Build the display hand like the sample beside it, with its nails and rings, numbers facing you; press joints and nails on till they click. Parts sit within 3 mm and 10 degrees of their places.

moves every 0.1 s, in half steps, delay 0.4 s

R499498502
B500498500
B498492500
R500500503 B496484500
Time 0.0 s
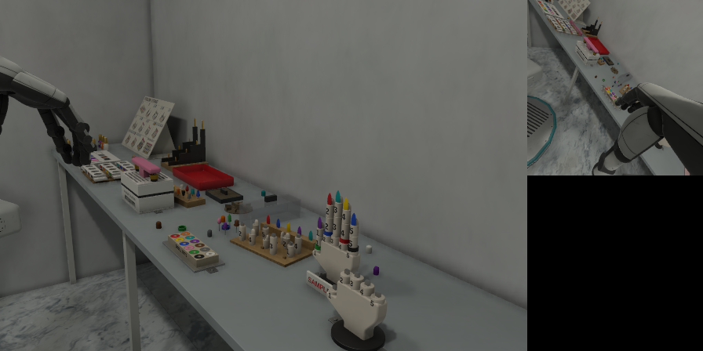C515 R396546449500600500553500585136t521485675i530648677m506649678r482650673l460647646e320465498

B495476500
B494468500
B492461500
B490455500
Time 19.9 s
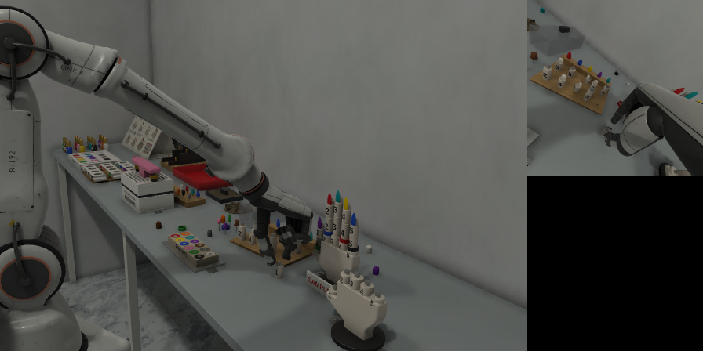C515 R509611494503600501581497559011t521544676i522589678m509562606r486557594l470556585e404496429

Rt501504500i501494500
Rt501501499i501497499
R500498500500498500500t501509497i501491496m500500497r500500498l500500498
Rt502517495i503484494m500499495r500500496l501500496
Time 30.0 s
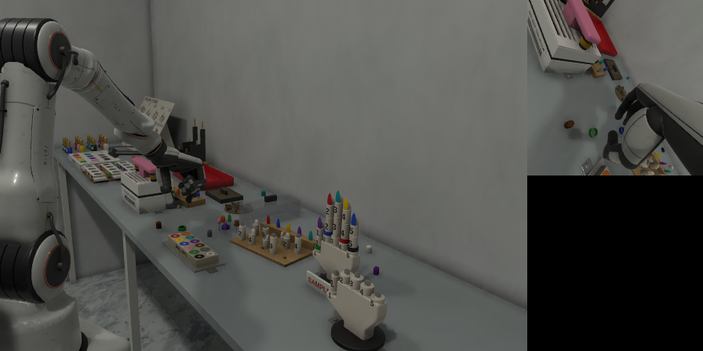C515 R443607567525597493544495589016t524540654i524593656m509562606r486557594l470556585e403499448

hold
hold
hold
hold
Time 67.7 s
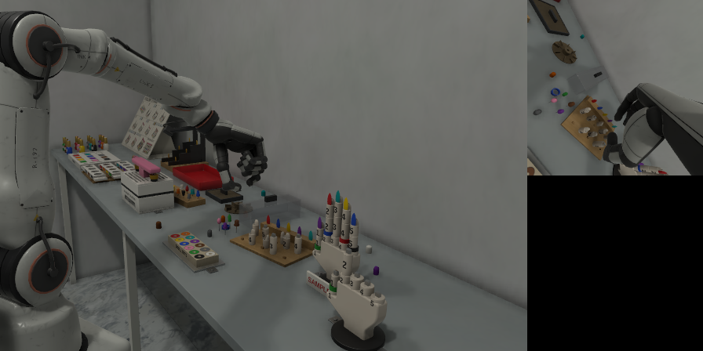C515 R488584540532591475568497573017t523537656i525589655m509561604r486557593l470556584e405497437

R461532571496502495500
R472530549
R485528526501500498500
R493528509
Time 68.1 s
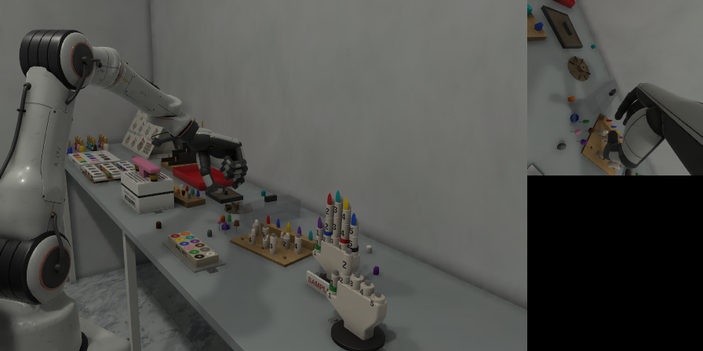C515 R475593563536588469571495570015t524540655i524592656m509562605r486557594l470556584e408502459

R500522500
R504516495
R504514495
R502514494
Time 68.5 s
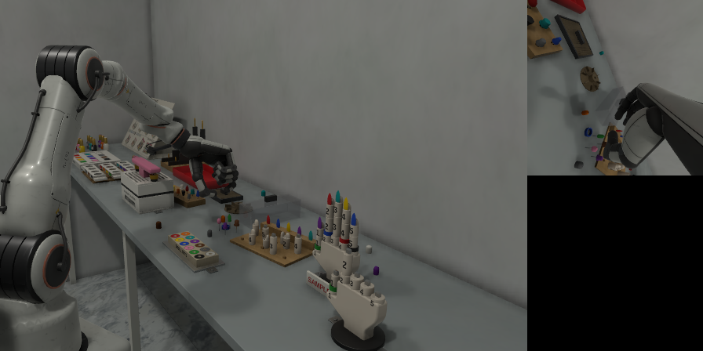C515 R470600573538586467572495569015t524540655i524592656m509562605r486557594l470556584e408508472

R502514494
R504514495
R502514497
R501510496
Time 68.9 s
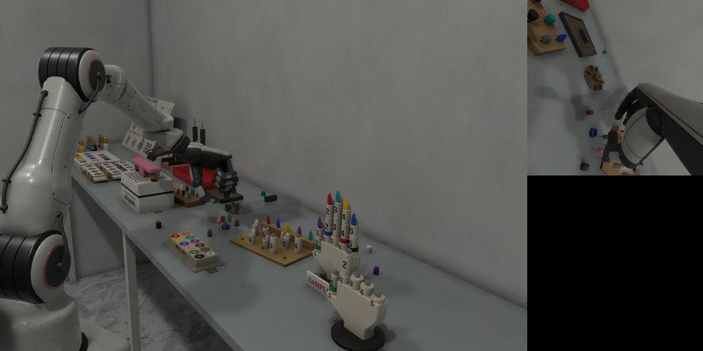C515 R470604573538586467572495569015t524540655i524592656m509562605r486557594l470556584e408509473

R501504496
hold
hold
hold
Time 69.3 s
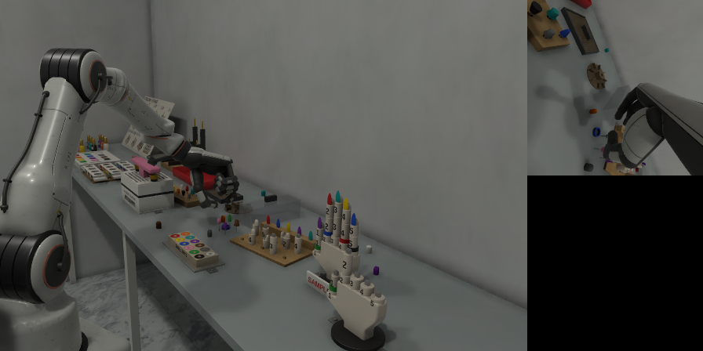C515 R470608572538586467572495569015t524540655i524592656m509562605r486557594l470556584e408510474

hold
hold
R501498496
hold
R501498496
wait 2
R501518496
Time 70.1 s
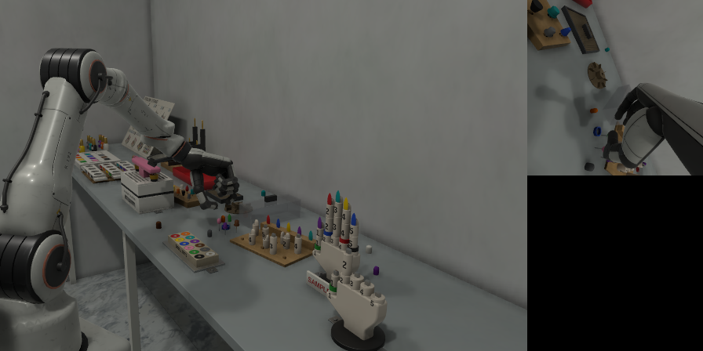C515 R471608572538586467572495569015t524540655i524592656m509562605r486557594l470556584e408510474

R499538494
R501548493
R505540491
R509532489
R509526489
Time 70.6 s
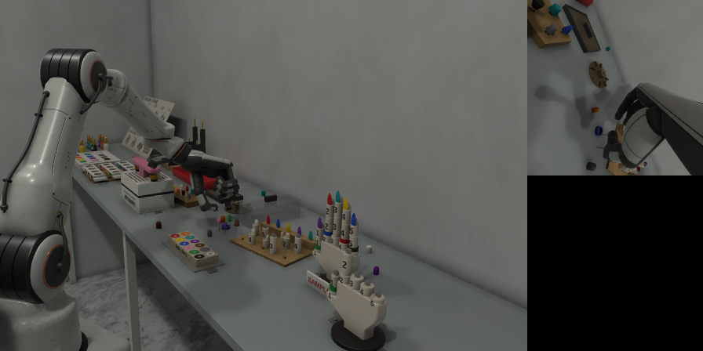C515 R471610572538586467572495569015t524540655i524592656m509562605r486557594l470556584e408510474

R507520491
R506514492
R505508494
R505504494
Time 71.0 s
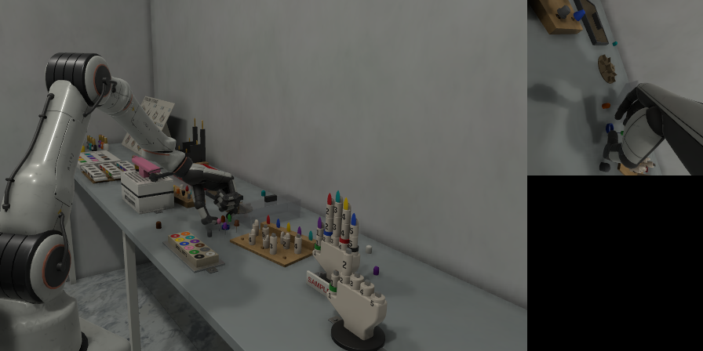C515 R472620570538586467572495569015t524540655i524592656m509562605r486557594l470556584e409512477

hold
hold
hold
Rt500505500i500495500
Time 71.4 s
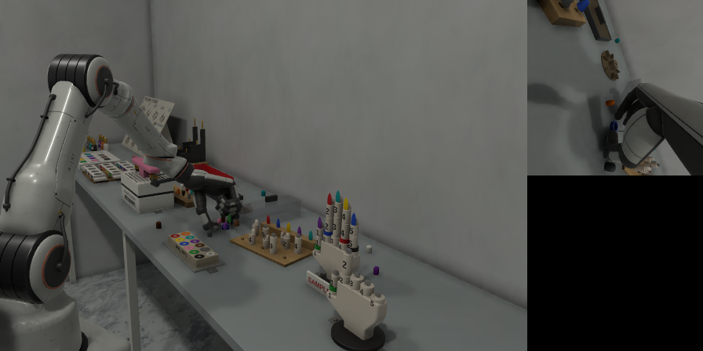C515 R473623569538586467572495569015t524540655i524592656m509562605r486557594l470556584e410512478

R498498499
hold
R500498500i501495500
Rt500501500
Rt500502500i500495500
Rt500499500i499500500
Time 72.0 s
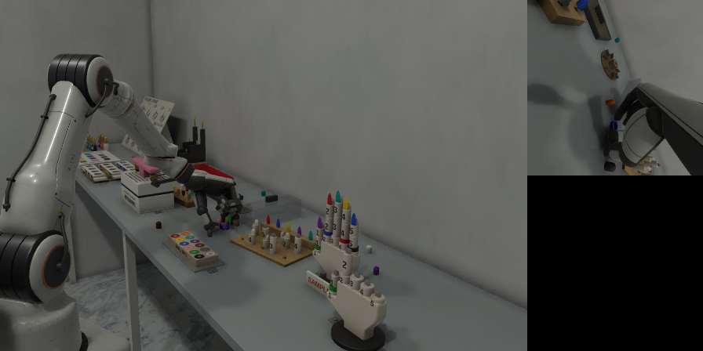C515 R473623569538586467572495569011t524543654i525590657m509561605r486557594l470556584e410512478

Rt500500499i500498499m500500499r500500499
Rt501501499i501497498m500500496r500500496l500500497
Rt501503499i501496498m500500495
Rm500500495r500500496l501500496
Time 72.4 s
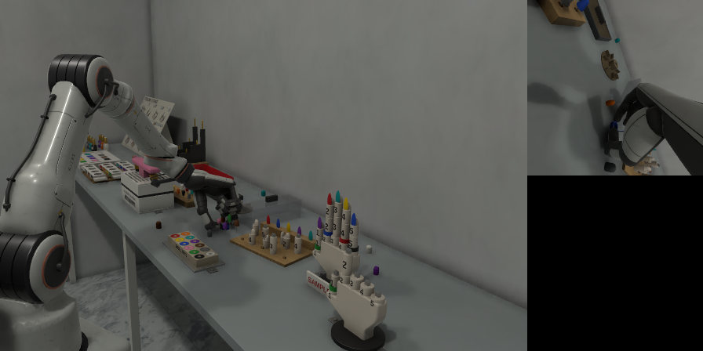C515 R473623569538586467572495569006t524546654i525585657m509561605r486557594l470556584e410512478

Ri500498500m500500496r500501496l501501497
Rm500501497l500501497
R498496499r500501498
R498494499
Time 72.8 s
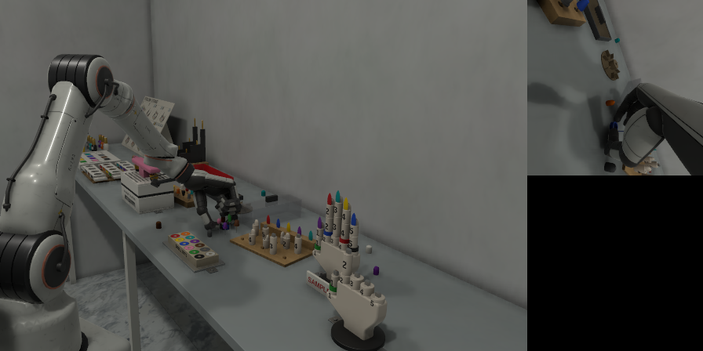C515 R473623569538586467572495569006t524545654i526584656m509561601r486557591l470556582e410512478

R496490502
R495484504m500500499r499501499
R492476507
R489470511500498500500i500497498r500501499l500501499
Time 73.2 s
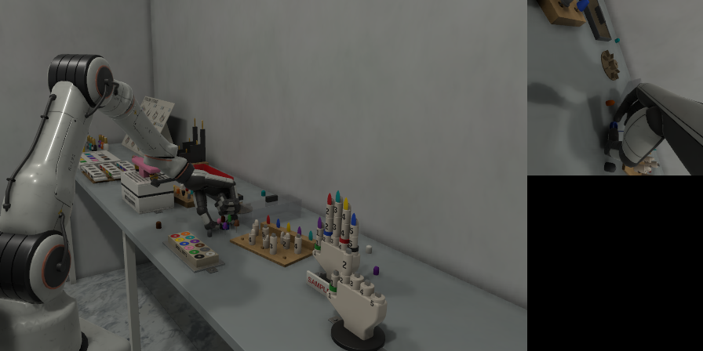C515 R473623569538586467572495569006t524546654i525585657m509562597r486558587l470557578e410512478

R480474520500494500500
R472480526500488500500m500500499r500500499
R468490531500484500500
R466498534500484500500t500503499r500500499
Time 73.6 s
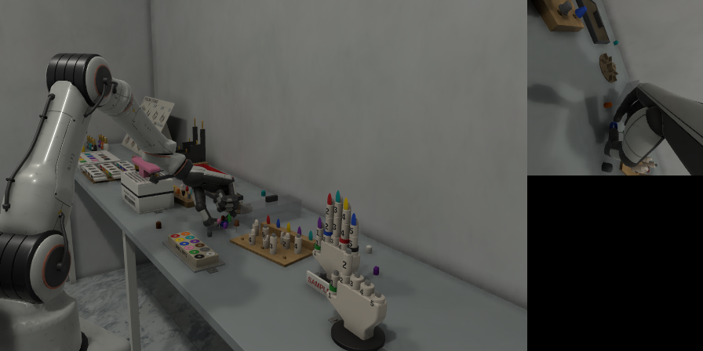C515 R472620570538586467572494569006t524546654i525585657m509562596r486558586l469557578e409512477

R467508533502488501500l501500499
R471512528502494501500m500500499r500501499
R480520520
R485524513500498500500
